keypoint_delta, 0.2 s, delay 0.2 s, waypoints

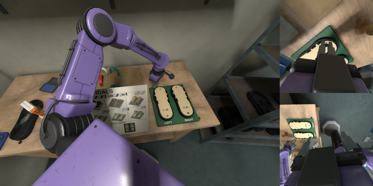R 422 200 89, 0 100 0, 30 0 -95, 94. L 105 561 454, -1 100 0, 65 1 76, 12. Base. Head 34 55. Camera 650, 0 82 57, 100 0 0

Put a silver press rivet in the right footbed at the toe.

R500500499 L609490510499500497505500503 B500500499 E500500
